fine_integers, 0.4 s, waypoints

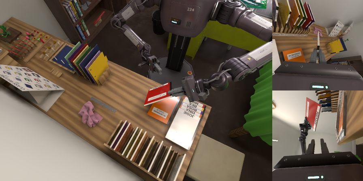R 390 -34 93, 63 69 34, 26 22 -94, 20. L 607 88 276, 35 -79 -50, -47 -61 64, 6. Base. Camera 929 99 950, -37 -23 -90, -40 92 -8
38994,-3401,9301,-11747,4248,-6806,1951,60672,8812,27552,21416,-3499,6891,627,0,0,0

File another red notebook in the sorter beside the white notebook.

38584,1324,3301,-13858,6245,-6951,1951,62234,12757,27552,22433,-3042,10024,30,-32,-15,-2
